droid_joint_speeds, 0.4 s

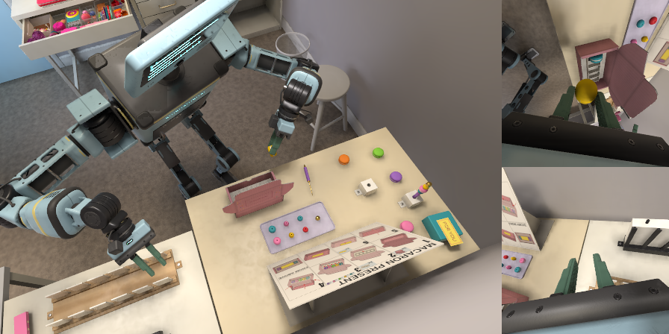R joints 137 84 -91 129 -116 65 51, 531 -380 961, 73 2 -68, 0 -100 -2, 28. L joints 90 44 -40 120 -87 90 112, 460 133 909, 5 -57 -82, 70 -56 44, 36. Torso joints 303. Base. Camera 839 -252 1752, -39 29 -87, 68 73 -6

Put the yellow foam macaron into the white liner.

[0.00, 0.01, 0.00, 0.00, 0.00, 0.00, 0.00, 0.75, 0.00, 0.00, 0.00, 0.01, 0.00, 0.00, 0.01, 0.67, 0.000, 0.104, 0.148, -0.176]
